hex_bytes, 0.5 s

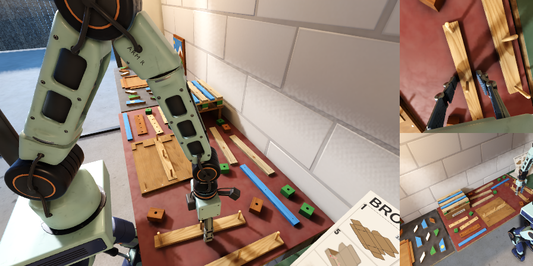R 10 606 327, 0 100 0, 26 0 -97, 58. Base. Camera 630, -1 59 81, 100 1 0

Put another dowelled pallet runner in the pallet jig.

7FD8027FA800800800DCC800800800
